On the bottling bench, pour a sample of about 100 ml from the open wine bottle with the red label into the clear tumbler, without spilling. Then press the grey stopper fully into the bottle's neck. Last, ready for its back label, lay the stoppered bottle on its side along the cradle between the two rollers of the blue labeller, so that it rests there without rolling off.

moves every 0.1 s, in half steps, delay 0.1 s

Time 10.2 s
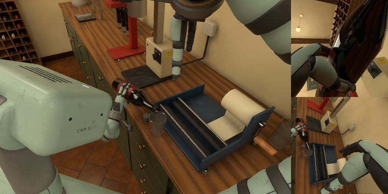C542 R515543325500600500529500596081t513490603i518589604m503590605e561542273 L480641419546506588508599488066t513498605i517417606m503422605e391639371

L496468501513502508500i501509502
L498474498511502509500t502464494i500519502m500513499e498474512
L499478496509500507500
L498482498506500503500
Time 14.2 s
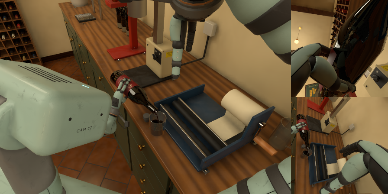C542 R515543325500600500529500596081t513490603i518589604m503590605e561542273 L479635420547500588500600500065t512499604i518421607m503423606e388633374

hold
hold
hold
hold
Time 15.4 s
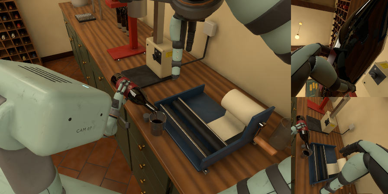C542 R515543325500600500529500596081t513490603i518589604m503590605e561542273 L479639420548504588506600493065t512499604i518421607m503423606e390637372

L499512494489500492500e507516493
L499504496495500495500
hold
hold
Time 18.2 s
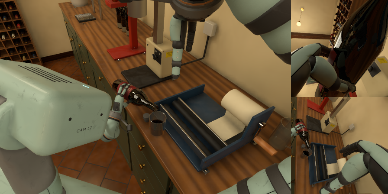C542 R515543325500600500529500596081t513490603i518589604m503590605e561542273 L480642419548511587516596479065t512499604i518421607m503423606e391641370

L501478494472500480500
L503470492472502480500
L507464493472504482500
L507460493470504482500e509510495
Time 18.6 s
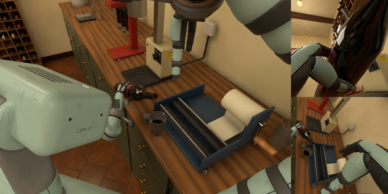C542 R515543325500600500529500596081t513490603i518589604m503590605e561542273 L481638418552522583529586459065t512499604i517421607m503423606e391643369

L507458493470502482500
L509460493472504484500
L513462494472506484500
L517468496470506482500
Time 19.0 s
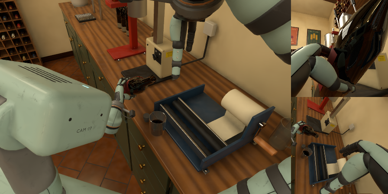C542 R515543325500600500529500596081t513490603i518589604m503590605e561542273 L484631417558533575538570439065t511499604i517421607m503423606e394645368

L519474496470506482500
L516476498472506482500e524498503
L516478500472506482500e522494503
L516482504472508482500e520496503
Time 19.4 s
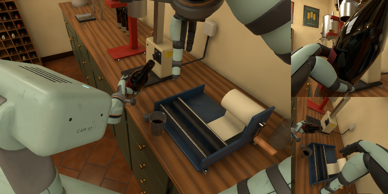C542 R515543325500600500529500596081t513490603i518589604m503590605e561542274 L488627417565540564543551425065t511499604i517421607m503423606e399646368

L513488510472508482500e514496502
L508496517472508480500e508494503
L505500523472508480500e501492504
L503506527474508480500t506463494i500516501e497492506
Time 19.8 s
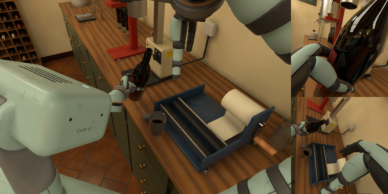C542 R515543325500600500529500596081t513490603i518589604m503590605e561542273 L492626420575543551543527414065t510498604i517421607m503422606e402645368

L503512527476508483500
L501520522481506487500
L498528514487504490500
L497528506493502495500
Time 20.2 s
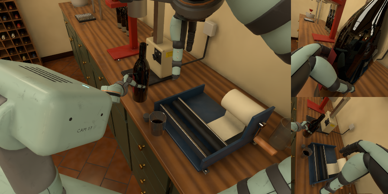C542 R515543325500600500529500596081t513490603i518589604m503590605e561542273 L493630425583541538540505409064t510498604i517421606m503422605e401644369

L496526499
L498516498
L498506498500500498500
hold
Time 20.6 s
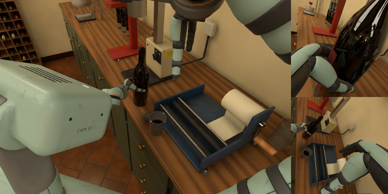C542 R515543325500600500529500596081t513490603i518589604m503590605e561542273 L494637427584540536539501408064t510498604i517421606m503422605e400647367

L497496496t507463494i499515502
hold
hold
L498496498t505473498i500514502m500510499
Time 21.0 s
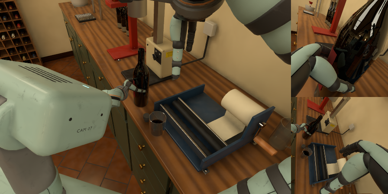C542 R515543325500600500529500596081t513490603i518589604m503590605e561542273 L493638426584540536539500408066t511498604i517419606m503422606e400647367

Lt501490500i500506501m500503500
Lt499500500i500501500m500499500
Lt499501500i500499500m500498500
Lt500501500m500498500
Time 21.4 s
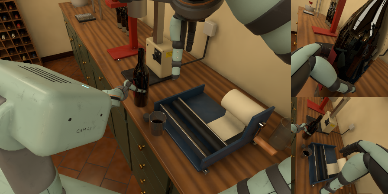C542 R515543325500600500529500596081t513490603i518589604m503590605e561542273 L493638426584540536539500408069t511500604i516418606m502421605e400647367

Lt501501500i500499500m500497500
Lt501505500i501499500m500494500
Lt502512498i501498499m501491500
Lt502510498i501496499
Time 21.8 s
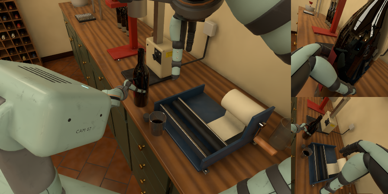C542 R515543325500600500529500596081t513490603i518589604m503590605e561542274 L493638426584540536539500408077t511504604i517414605m502417606e400647367

Lt501505499i501496499
Li501495498
Lt500499501i502497499
hold
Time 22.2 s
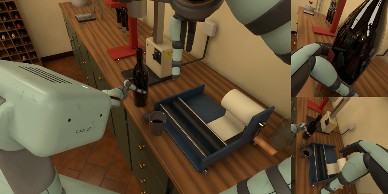C542 R515543325500600500529500596081t513490603i518589604m503590605e561542274 L493638426584540536539500408081t512512603i518410604m503411606e400647367

Li500501501
hold
Li499503501
hold
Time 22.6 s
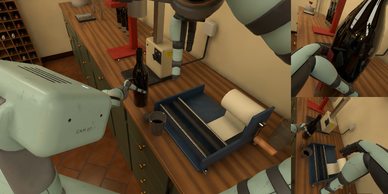C542 R515543325500600500529500596081t513490603i518589604m503590605e561542274 L493638426584540536539500408081t512511603i518410604m503411606e400647367

hold
hold
L491492495e489492505
L479486489e479494503
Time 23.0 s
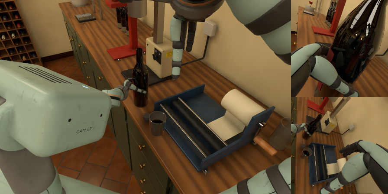C542 R515543325500600500529500596081t513490603i518589604m503590605e561542274 L493637426584540536539500408081t512511603i518411604m503411606e399647367

L464474483
L451466477
L443462472500502502500
L445462471497502506500
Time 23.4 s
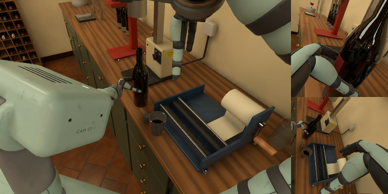C542 R515543325500600500529500596081t513490603i518589604m503590605e561542274 L486633423584540536539500408081t512511603i518411604m503411606e394647367

L462468467496504512500e471484506
L480478465496508518500e484478512
L499488464495510524500e502476516
L513492463494512529500
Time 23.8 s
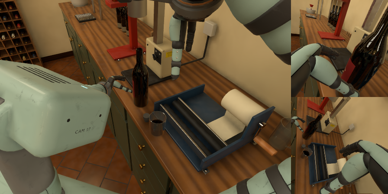C542 R515543325500600500529500596081t513490603i518589604m503590605e561542274 L478627415581550531535501406081t512511603i518411604m503411606e388643369

L519496462494514533500
L519498462494516533500
L519498464494516531500
L519498466496516532500
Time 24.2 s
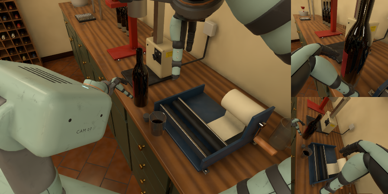C542 R515543325500600500529500596081t513490603i518589604m503590605e561542274 L481628407569569521524505403081t512511603i518411604m503411606e394637373

L520500468496518532500
L522502473496518532500
L523506479498518530500
L524510483498518530500
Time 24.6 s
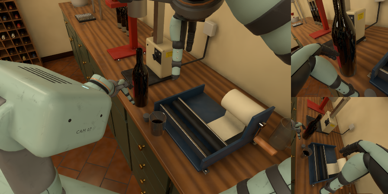C542 R515543325500600500529500596081t513490603i518589604m503590605e561542274 L485629401555583512512506401081t512511603i518411604m503411606e399632375

L526514485498518530500
L526516487498518530500
L526516489500520530500
L528516490500520530500
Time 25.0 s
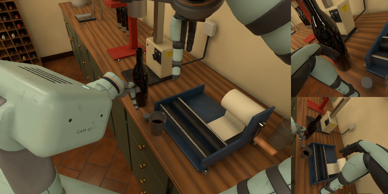C542 R515543325500600500529500596081t513490603i518589604m503590605e561542274 L491634398535593504497505400081t512511603i518411604m503411606e407627377

L525518491500520528500
L525516491500520528500
L523514491501518526500
L519514490501516522500
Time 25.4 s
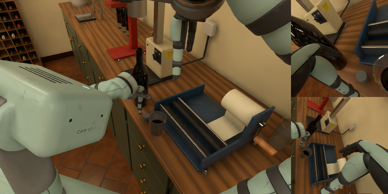C542 R515543325500600500529500596081t513490603i518589604m503590605e561542274 L496638396513599500480503402081t512511603i518411604m503411606e416623376

L513508494502512514500
L507504495501508508500
L503500496499504504500
hold
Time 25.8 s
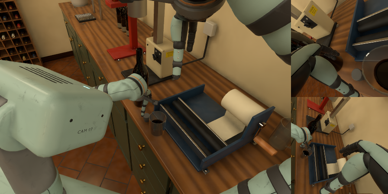C542 R515543325500600500529500596081t513490603i518589604m503590605e561542274 L500641395500600500471500404081t512511603i518411604m503411606e422621375

hold
hold
hold
hold
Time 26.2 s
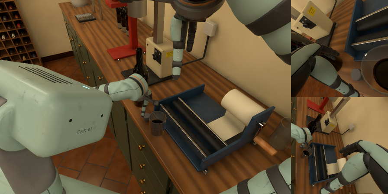C542 R515543325500600500529500596081t513490603i518589604m503590605e561542274 L500641395500600500471500404081t512511603i518411604m503411606e422621375

L496498499
hold
hold
hold
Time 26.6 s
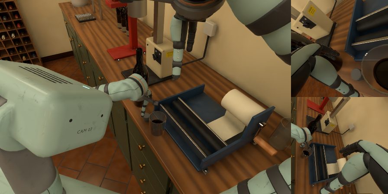C542 R515543325500600500529500596081t513490603i518589604m503590605e561542274 L500641395500600500471500404081t512511603i518411604m503411606e422621375

hold
hold
hold
hold
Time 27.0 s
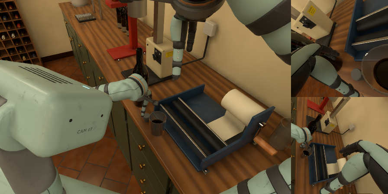C542 R515543325500600500529500596081t513490603i518589604m503590605e561542274 L500641395500600500471500404081t512511603i518411604m503411606e422621375

hold
hold
hold
hold
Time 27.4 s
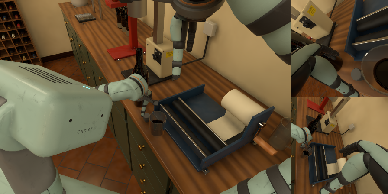C542 R515543325500600500529500596081t513490603i518589604m503590605e561542274 L500641395500600500471500404081t512511603i518411604m503411606e422621375

L498508498t500491501i500508501m500504500
L498522500t500485501i500514501m500510500
L498538500t500485501i500514501m500511500
L500548500t500488500i500512500m500511500
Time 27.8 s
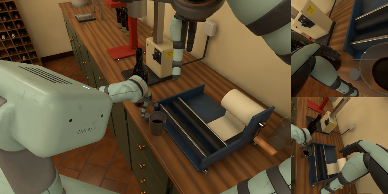C542 R515543325500600500529500596081t513490603i518589604m503590605e561542274 L500644396500600500471500404074t513503604i518419605m503415606e421623375

L500546500t500495500i500504500m500512500
L498540498t500495500i500504500m500506500
L498528498i500503500m500505500
L496516497t500496500i500502500m500500499
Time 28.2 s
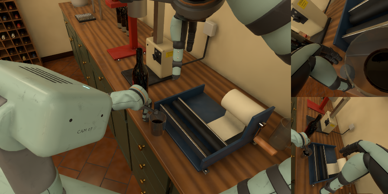C542 R515543325500600500529500596081t513490603i518589604m503590605e561542274 L500655396500600500471500404052t513493604i518429605m503428606e420629374

L496506497t501488499i500507499m500504499
Lt500497500i500502500m500501500
Lt500502500i500499500m500502500
Li500497500
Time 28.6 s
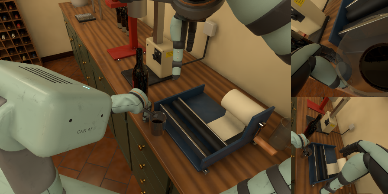C542 R515543325500600500529500596081t513490603i518589604m503590605e561542274 L500657396500600500471500404040t513485604i518434605m504431605e420630373

Lt500498500i500503500m500503500
Li500505500m500505500
Lt500495500i500505500
Lt500496500i500505500m500505500
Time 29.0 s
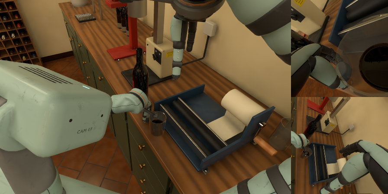C542 R515543325500600500529500596081t513490603i518589604m503590605e561542274 L500657396500600500471500404040t513486604i518435605m504433605e420630373

Lt500496500i500505500m500505500
Lt500496500i500505500
Lt500496500i500505500m500505500
Lt500501500i501500500m500504500
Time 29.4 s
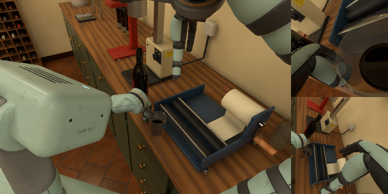C542 R515543325500600500529500596081t513490603i518589604m503590605e561542274 L500657396500600500471500404030t513482605i518440605m504440605e420630373

Lm500504500
Lm500505500
Lt500496500i499503500m500501500
Lt500489498i499507499m500501499
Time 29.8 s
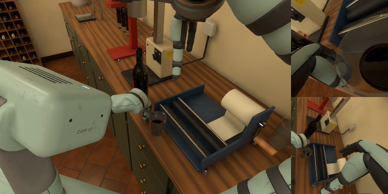C542 R515543325500600500529500596081t513490603i518589604m503590605e561542274 L500657396500600500471500404029t513484605i518440605m504444605e420630373

hold
Lt501490498m500502499
Lt501489498i500507498m500503499
Lt501487497i500509498m500504499
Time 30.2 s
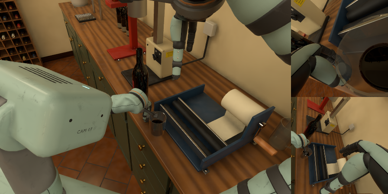C542 R515543325500600500529500596081t513490603i518589604m503590605e561542274 L500657396500600500471500404026t513481604i518442606m503443605e420630373

L498494500
L498486500t501486497i499510498m500505499
L498474498t501487497
L498454498
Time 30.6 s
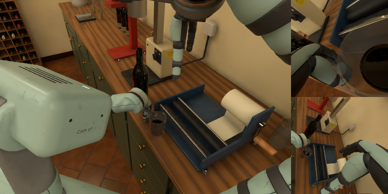C542 R515543325500600500529500596081t513490603i518589604m503590605e561542274 L500656396500600500471500404025t513480604i518442606m503443605e420629374

L498436500
L496422503500504500500
L495410505500506500500
L495402509500506500500
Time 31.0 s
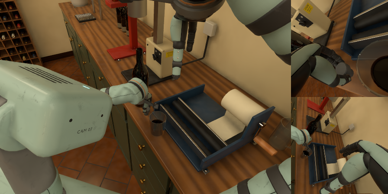C542 R515543325500600500529500596081t513490603i518589604m503590605e561542274 L500644396500600500470500405025t513480604i518442606m503443605e421623375

L494398511500506500500
L494398511500508500500
L494398511500508500500
L494398513500508500500
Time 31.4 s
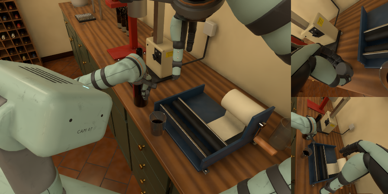C542 R515543325500600500529500596081t513490603i518589604m503590605e561542274 L499622399500600500464500407025t513480604i518442606m503443605e423609377

L494398513502508500500
L494398511502510500500e513442492
L492400513500510500500e518446488
L491404521500508498500e518446486
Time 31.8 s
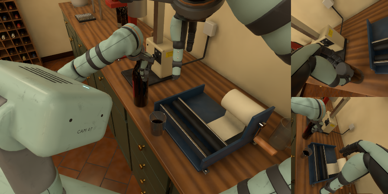C542 R515543325500600500529500596081t513490603i518589604m503590605e561542274 L499598403499600500457500410025t513480604i518442606m503443605e426592376

L490412533502508498500t501485496i499511497m501506498e516448484
L485430551502510500500t502483495i499512496e518456482
L481448564502510500500t502481495i499513496m501507498
L481468568502508498500
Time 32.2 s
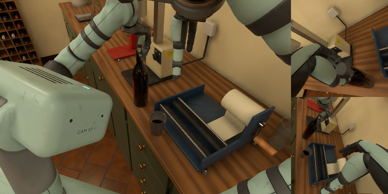C542 R515543324500600500529500596081t513490603i518589604m503590605e561542274 L497582410500600499452499412025t513480604i518443606m503443605e429583373

L479484566502506498500i500513496
L483494552
L488498533504502501500
L494498515
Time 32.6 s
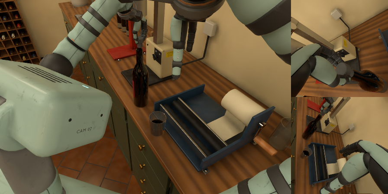C542 R515543325500600500529500596081t513490603i518589604m503590605e561542273 L493578425500600499447499415025t513480604i518443605m504444605e432575369

Lt501484496i499510497m500505498
L496498497t501486497i499508498
hold
L496500497
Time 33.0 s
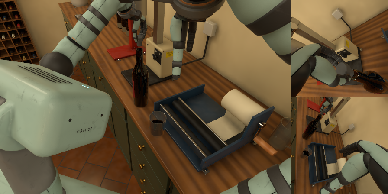C542 R515543324500600500529500596081t513490603i518589604m503590605e561542273 L493578426500600500447500415025t513481604i518443605m504444605e433575369

L496506499509500495500m500504498
L496512497515500490500
L492512497518500486500i499509497m500505498
L493510495518500488500t501483496i499511497
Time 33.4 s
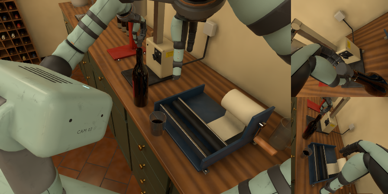C542 R515543325500600500529500596081t513490603i518589604m503590605e561542273 L493580426504600508447509416025t513481604i518443605m503444605e426584374

L495506493511500493500t501482495i499512496m500506498
L495504493t501483496i499511497
L497502494t501487497i499509498m501505499
L497502496
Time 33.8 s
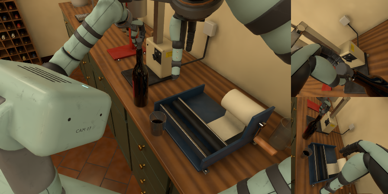C542 R515543325500600500529500596081t513490603i518589604m503590605e561542273 L493582426509598515448518416025t513480604i518443605m503444605e423588376

L495502495
L495502495m500505498
L495500495
L495500495498500500500
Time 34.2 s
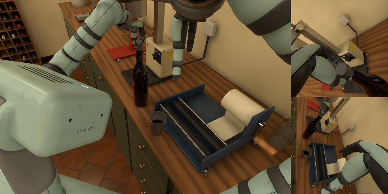C542 R515543325500600500529500596081t513490603i518589604m503590605e561542273 L492583425509598515448517416025t513481604i518442606m504443605e422589376

L498500500492500503500
L499500504487500508500
L503502504482500512500t501486496i500510497
L503502506480500512500t500487497
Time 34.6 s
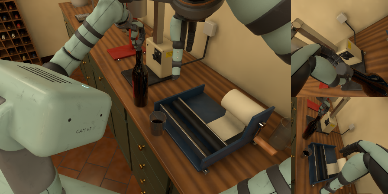C542 R515543325500600500529500596081t513490603i518589604m503590605e561542273 L492584426505600508447509416025t513481605i517442606m503444605e427585374

L502500502487500508500t500485496i500511497
Lt501483496i499511497m501506498
Lt501484496i499510497m501505498
Lt501487497i499509498
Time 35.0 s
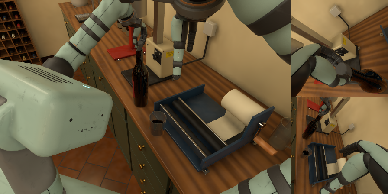C542 R515543325500600500529500596081t513490603i518589604m503590605e561542273 L493584427499600499447499415025t512480604i518443605m503444605e431581372

hold
hold
L497502496t502481495i499513496m500507498
L496508497t502479494m500507497
